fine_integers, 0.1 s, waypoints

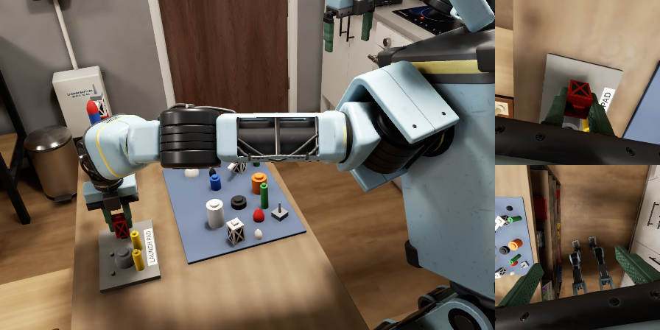R 432 2 344, 0 0 -100, 0 -100 0, 110. L 445 660 58, 0 2 -100, -27 -96 -1, 29. Base. Camera -395 772 768, 71 -39 -58, -52 -85 -6
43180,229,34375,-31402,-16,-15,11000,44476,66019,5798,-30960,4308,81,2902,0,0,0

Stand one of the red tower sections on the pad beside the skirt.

43166,233,34353,-31411,7,1,11000,44476,66019,5198,-30952,4312,75,0,-1,7,-2
